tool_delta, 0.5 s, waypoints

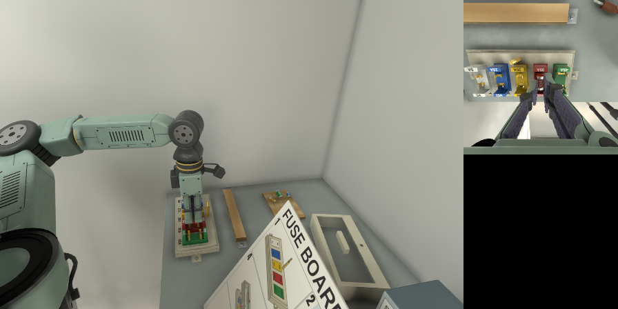R -95 452 515, 0 100 0, 19 0 -98, 10. Base. Camera 524, 1 46 89, 100 -2 0

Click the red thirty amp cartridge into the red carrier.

R500500504500500500490 B500500500
